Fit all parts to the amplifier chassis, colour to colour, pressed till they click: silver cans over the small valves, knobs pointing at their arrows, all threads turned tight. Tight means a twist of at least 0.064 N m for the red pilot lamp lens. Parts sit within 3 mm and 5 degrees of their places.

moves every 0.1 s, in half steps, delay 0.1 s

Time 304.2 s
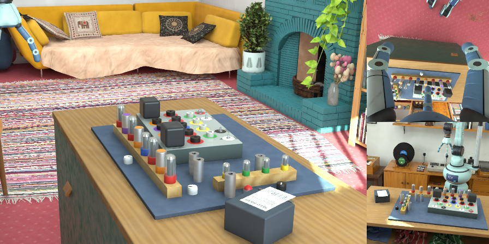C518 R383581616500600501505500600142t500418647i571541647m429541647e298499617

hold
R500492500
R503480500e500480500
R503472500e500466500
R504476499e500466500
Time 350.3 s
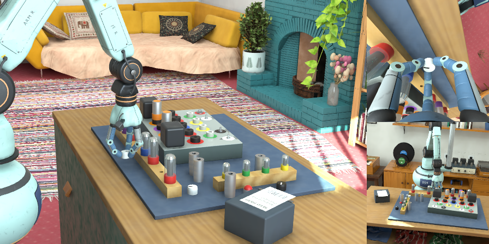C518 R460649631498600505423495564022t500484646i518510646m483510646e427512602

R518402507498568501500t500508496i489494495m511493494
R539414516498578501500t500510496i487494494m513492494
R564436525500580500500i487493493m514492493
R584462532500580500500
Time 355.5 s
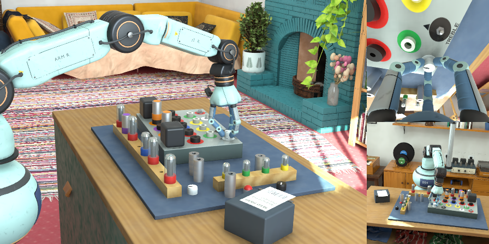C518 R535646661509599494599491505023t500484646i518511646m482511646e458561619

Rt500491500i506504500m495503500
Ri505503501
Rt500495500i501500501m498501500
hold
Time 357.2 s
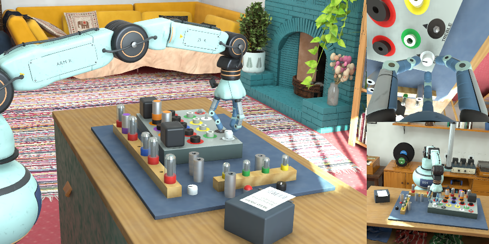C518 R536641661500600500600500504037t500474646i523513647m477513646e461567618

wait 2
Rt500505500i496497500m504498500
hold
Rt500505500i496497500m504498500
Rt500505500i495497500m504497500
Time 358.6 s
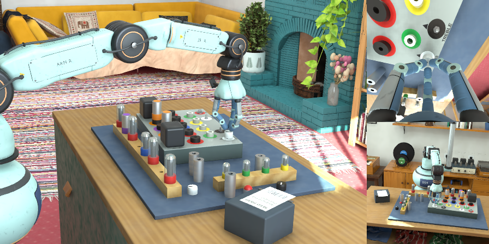C518 R536641661500600500600500504007t500490647i510505647m488506647e461568618

Rt500505500i495497500m505498500
Ri496498499m505497500
Rt500502499i496497498m502498499
Rt500506497i493495495m506496496
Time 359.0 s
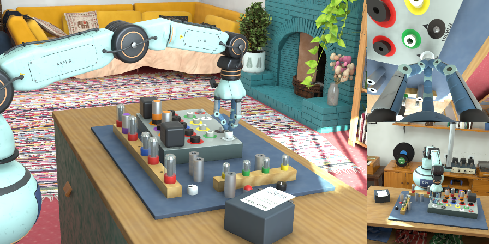C518 R536641661500600500600500504000t500493648i507504648m492505648e461568618

R500502500i493495496
Ri493495496m506497497
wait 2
Ri493496496
R499502498t500505497
hold
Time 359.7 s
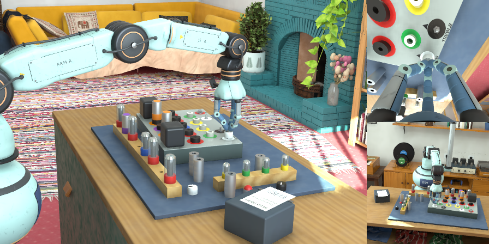C518 R536641661500600500600500504000t500494647i506504648m493504647e461568618

R500504500i494496496
R500508500
R500512500
R500514500t500504498
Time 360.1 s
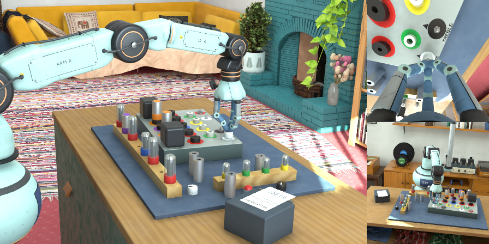C518 R536641661500600500600500504000t500494647i506504647m493504647e461567617

R500518500t500506497i492495496m507496496
R500524500t500520488i476486481m524486482
R500528500t500531477i464479464m536480465
R500530500t500534472i460476455m539478457
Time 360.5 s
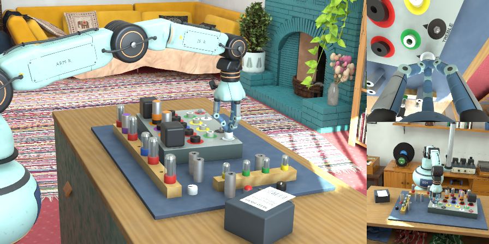C518 R536642661501600500600499504000t500494646i505504647m494504647e461567617

R502534499t500534473
R502538499i461476456
R502542499
R502546499
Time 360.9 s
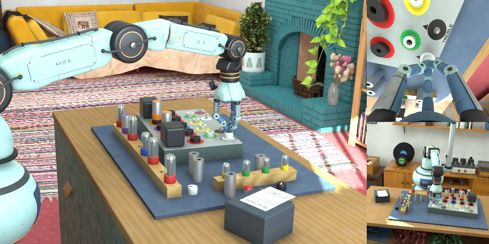C518 R536642661501600501600499504000t500496646i504504646m495504646e461568618

R505504504500500500500
R503504500498500501500
hold
hold
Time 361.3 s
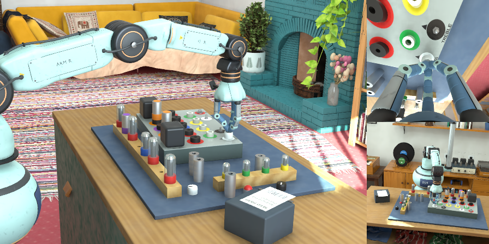C518 R536642661501600501600499504000t500496646i504504646m495504646e461567617

hold
R502506499
hold
R498498497500500503500
R498486497
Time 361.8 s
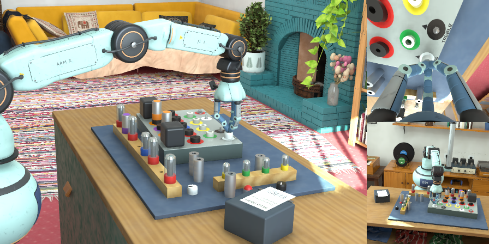C518 R536642661501600501600499504000t500496646i504504646m495504646e461567618

R502484499
R500492500
hold
hold
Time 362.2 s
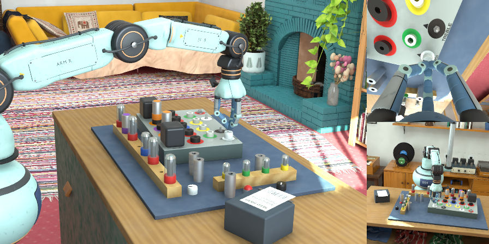C518 R536640661500600500600500504000t500496646i504504646m495504646e461567617

R504488492
R509476478500502500500t500525479i467480466m532481467
R522476449502504499500t500502493i490493488m510494489
R533482423503506498500t500479500i516508500m485509500
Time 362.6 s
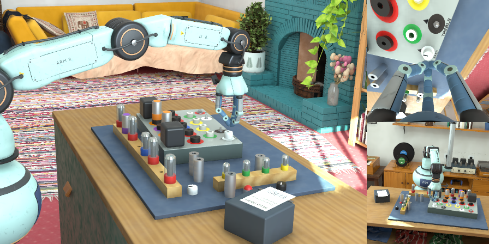C518 R538636657500600501600500503000t500495645i504504646m494503646e461566616

R540484410505508496500t500475502i523513502m479513502
R542488406506510495500
R541490404506512495500t500490501i512507502
R543490403506512495500i504502500
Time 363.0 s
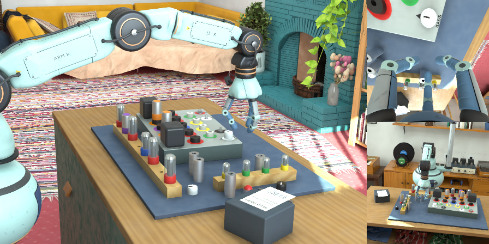C518 R547633638503600505600497497041t500471647i524515647m476514647e464557605

R543490403506510495500m499501500
R542492406506510495500t500501500
R544496405506512495500t500501500
R542504406506512495500i499499500m501499500
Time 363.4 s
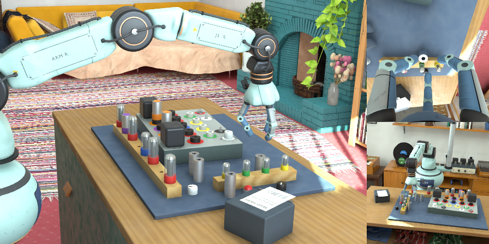C518 R556631617507599510599494488045t500470646i526516647m474516647e467555593

R541520407505510494500
R536538418505510494500
R527560440506510495500
R518576461504508495500
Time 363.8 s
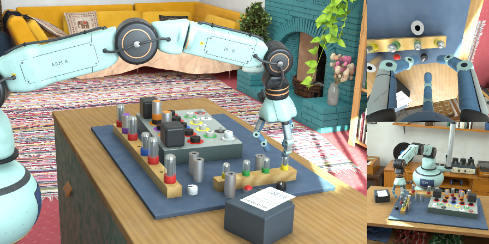C518 R565637598512598514597491479043t500470646i525515647m475515647e471561582

R508568481
R504548495500502497500
R502528499
R500516500
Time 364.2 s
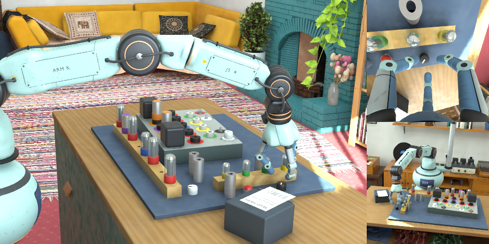C518 R567649594514598515597489476043t500470646i525515647m475515647e473567579

R500508500
hold
hold
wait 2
R498508501496500505500
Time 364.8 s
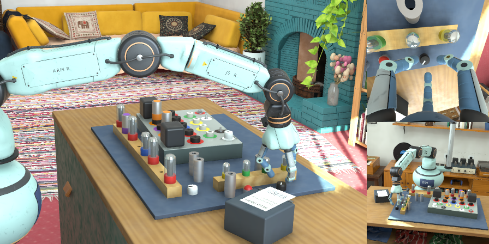C518 R567651594515598515596489476043t500470646i525515647m475515647e473568579

R496516501494500509500
R497522500495500506500
R498522501
R498522501
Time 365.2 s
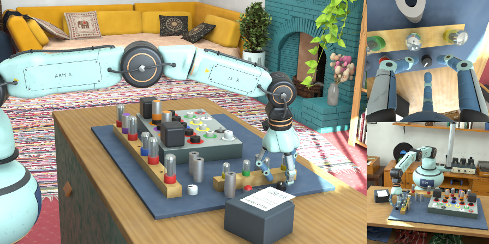C518 R566655594511599511597492476043t500470646i525515647m475515647e474574580

R500522500
R502514499
R500508500
R500504500
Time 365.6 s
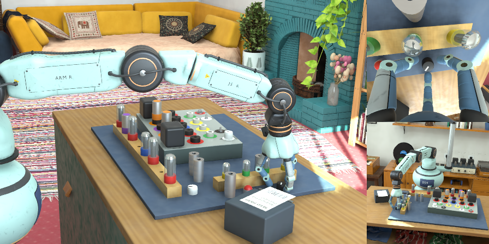C518 R566659594511599511597492476043t500470646i525515647m475515647e474577580

hold
hold
Rt500504500i495497500m505497500
hold
Rt500504500i495497500m505497500
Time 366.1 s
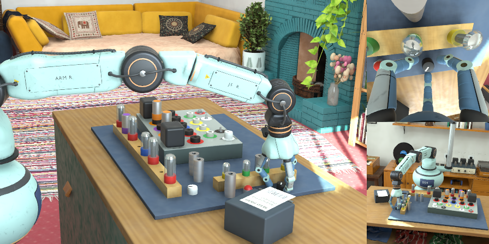C518 R566659594511599511597492476041t500471646i524514647m476514647e475577580

Rt500504501i495497500m505497500
Rt500504500i495497500m505497500
Rt500505500i495497500m505497500
Rt500506500i495497500m505497500
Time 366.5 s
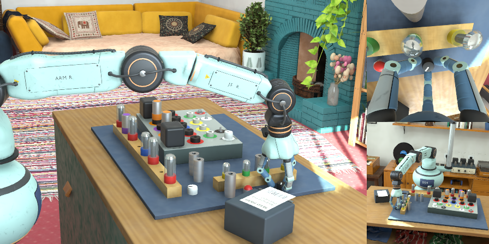C518 R566659594511599511597492476028t500477647i518511647m482511647e475577580

Rt500505500i499500499m501500499
Rt500502499i495498498m505497498
Rt500506497i490494495m510494495
Rt500509495i485491492m515491492
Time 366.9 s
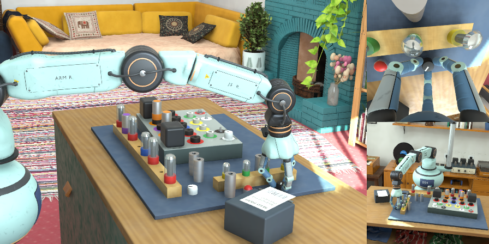C518 R566659594511599511597492476024t500480647i517510647m483510647e475577580

Rt500510495i485491492m516492492
R500490500t500510495
R500470500500502500500
R500442503500508500500i485492492m514493493
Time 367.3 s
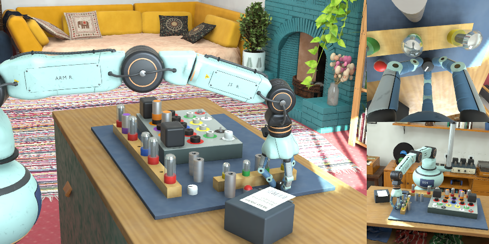C518 R566658594511599511597492476021t500480646i516509647m485508647e474577580

R498416507500514500500
R490410523501520502500
R479422546501524502500
R472442566498528501500
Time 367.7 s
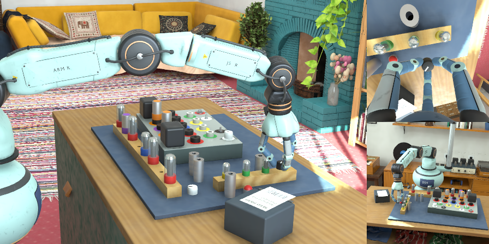C518 R565642596511599511594493467021t500481646i516509647m485508647e472566582

R463460585498530501500
R459480593500530500500
R461494594500532500500
R462502596501532502500
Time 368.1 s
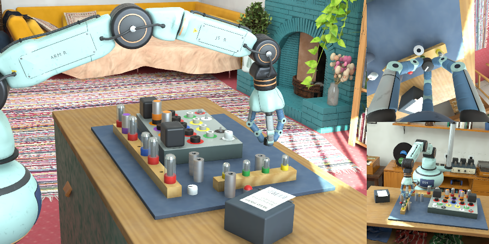C518 R558633614513599507584493447021t500481646i516509647m485508647e466552591

R463504595501530502500
R460506597500530500500
R460506597500530500500
R460506597501532502500
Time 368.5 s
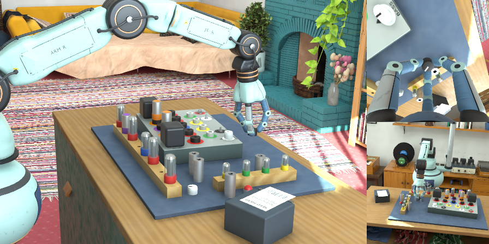C518 R549634634514599504570493429021t500481646i516509647m485508647e461549602

R462506596501532502500m515494493
R462506596500530500500
R460506597500530500500
R462508593500526500500
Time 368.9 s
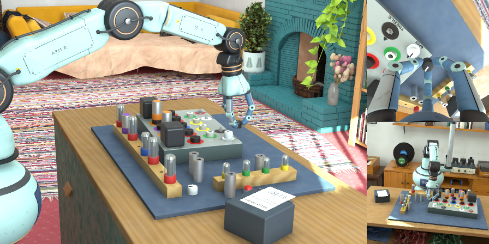C518 R542635653514599501553493415021t500481646i516509647m485509647e458552614

R464510589500520500500
R471514574503514500500
R480516550
R491514524500502500500
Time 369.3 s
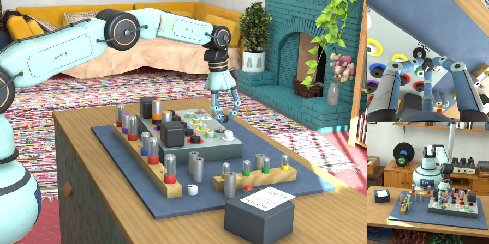C518 R533637675514599498536493407021t500481646i516509647m485509647e455562625

R496514508
R498510501
hold
hold
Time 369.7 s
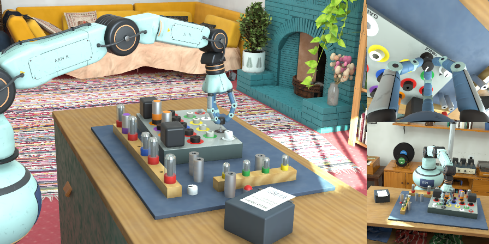C518 R531640678514599498535493407021t500481646i516509647m485509647e454565627

hold
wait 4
R500502500499500498500
R500504497499500496500
R500504497500500493500
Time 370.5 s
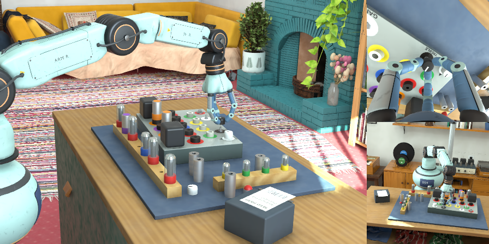C518 R531640678514599498535493407021t500481646i516509647m485509647e454564627

R498504497500500493500
R496508498499500496500
R499510498
R502510499
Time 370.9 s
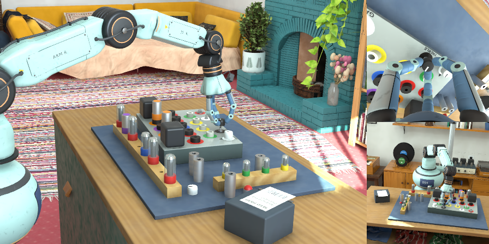C518 R531642677518598497535491407021t500481646i516509647m485509647e453560626

R503508500
R500508500
R500510500
R500510500
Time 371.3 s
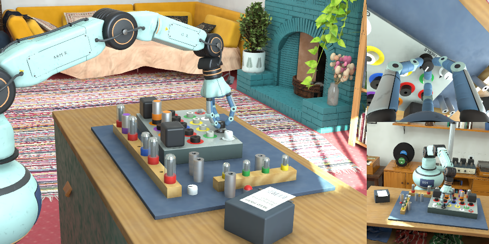C518 R531644677518598497535491407021t500481646i516509647m485509647e453560627

R500510500
R500508500
R500508500
R500508500
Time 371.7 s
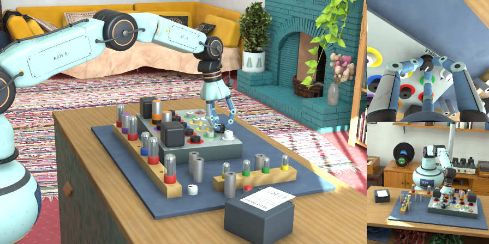C518 R531646677518598497535491407021t500481646i516509647m485509647e453562627

hold
R500500500
hold
hold
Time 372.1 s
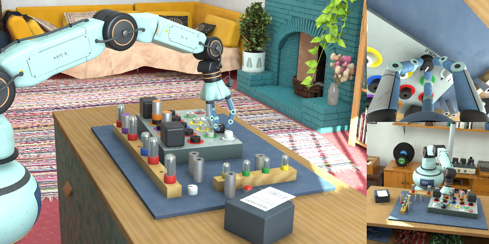C518 R531646677518598497535491407021t500481646i516509647m485509647e453561627

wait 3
Rt500506497i488494494m510496495
Rt500502500i496498499m503499499
Rt500499500i501501500m499501500
Rt500497500i503502500m497502500
Rt500495500i505503500m495503500
Rt500493500i506504499m493504499
Rt500497501i504502500m495503500
Rt500499500m497501500
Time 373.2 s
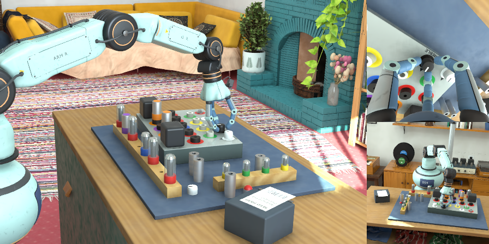C518 R531646677518598497535491407031t500476646i521512647m481511647e453561627

hold
Ri499500500
R500498500
R500494500
R500490500500500503500
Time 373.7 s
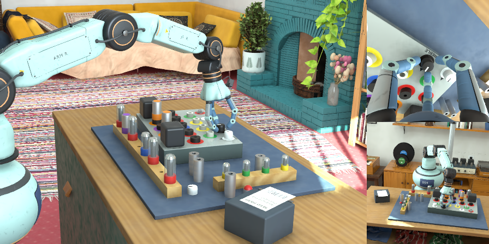C518 R531646677518598497535491407037t500474646i523513647m477513646e453561627

R501484502501500504500
R503482500500500507500
R503484500500500507500
R500488500500500507500
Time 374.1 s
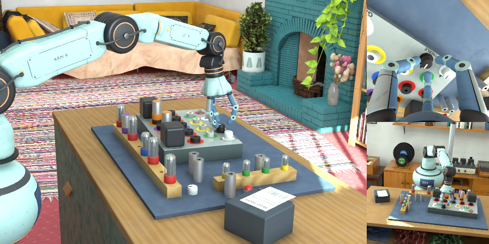C518 R531642677515599498535492407036t500474646i523513647m477513646e454563627

R500490500501500504500
R500494500501500504500
hold
hold
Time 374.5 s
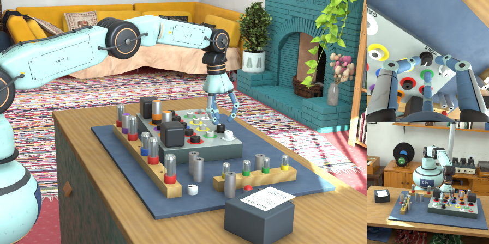C518 R531640677511599498536494407036t500474646i523513647m477513646e455567626

hold
Rt500504500i495497499m504498500
hold
Rt500504500i495497500m504498500
Rt500504500i496498500m504498500
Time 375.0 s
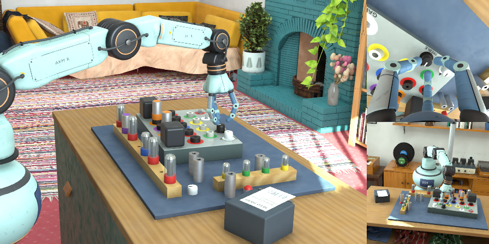C518 R531640677511599498536494407029t500477646i519511646m480511646e455567627

Rt500504500i496498500m504498500
Rt500504500i496497500m504498500
Rt500504500i496498500m504498500
Rt500504500i496498500m504498500
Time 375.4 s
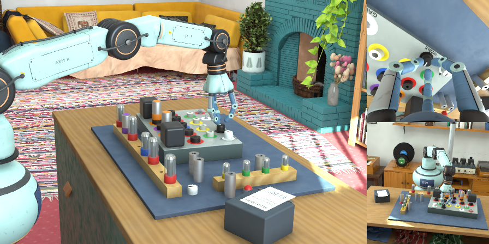C518 R531640677511599498536494407019t500482646i514508647m484509647e455567627

Rt500504500i496498500m504497500
Rt500504500i496497500m504497500
Rt500504500i496497500m504497500
Rt500504500i496497500m505498500
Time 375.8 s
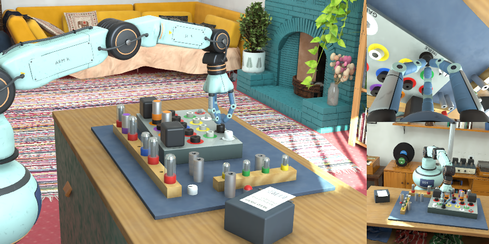C518 R531640677511599498536494407009t500487646i510506647m489506647e455567627

Rt500504500i495497500m505498500
Rt500504501i495498500m505497500
Rt500504500m505497499
Rt500502500i497499499m503499499
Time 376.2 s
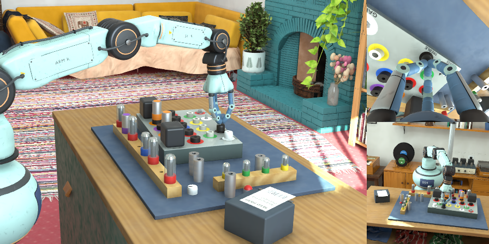C518 R531640677511599498536494407000t500491647i507504648m493504648e455567627

R500502500t500505497i492496496m507496496
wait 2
Ri493496496
hold
R498502501
hold
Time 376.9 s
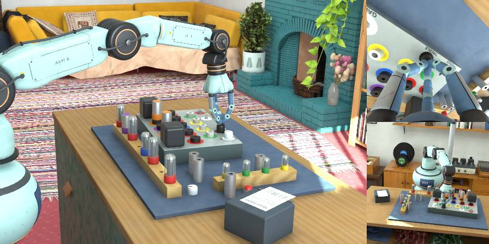C518 R531641677511599498536494407000t500492647i506503648m493504647e455567627

R500504500
R500508500
R500512500
R500514500t500504498i494496496
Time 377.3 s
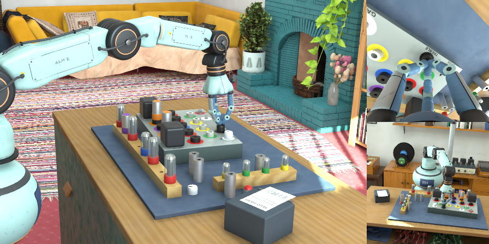C518 R531641677511599498536494407000t500492647i506503648m494503647e455567627

R500518500t500518489i476487482m523487483
R501522502t500529479i464480464m535480466
R501526502t500534473i459477454m540477456
R500528500
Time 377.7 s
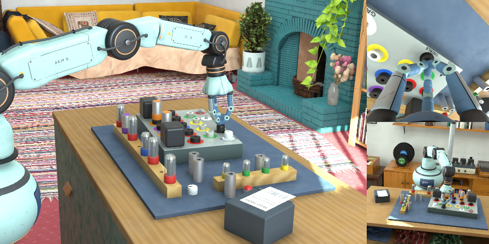C518 R531642678511599499535495407000t500494645i505502647m495503646e455568627

R500532500m539478457
R501536502
R501540502t500532475i460477455
R500546500
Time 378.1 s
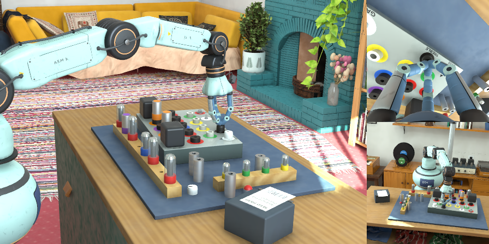C518 R531642677512599499535495407000t500495645i505503647m496503646e455567627

R500550500
R505506504498500501500m538477458
R504504502
hold
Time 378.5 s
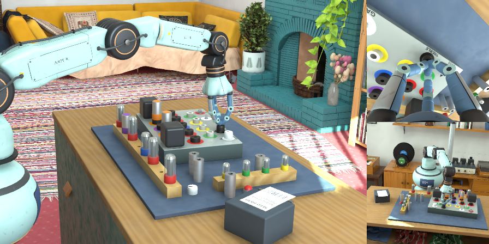C518 R531642678512599498535494407000t500495645i505503647m496503646e455567627

hold
R500506500
hold
R499504498500500503500
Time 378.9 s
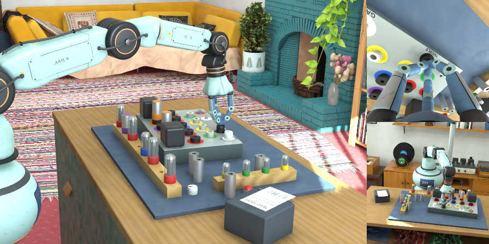C518 R531642678512599499535494407000t500495645i505502647m496503646e455567627

R499492498
R499484498
R500486500
hold
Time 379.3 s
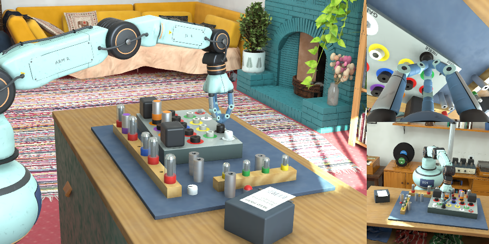C518 R531640678511599498535495407000t500495645i505503647m496503646e455567626

hold
hold
R500498497
R503488490t500527479i465480463m534480465
R512480479499498498500t500507492i485492485m514491486
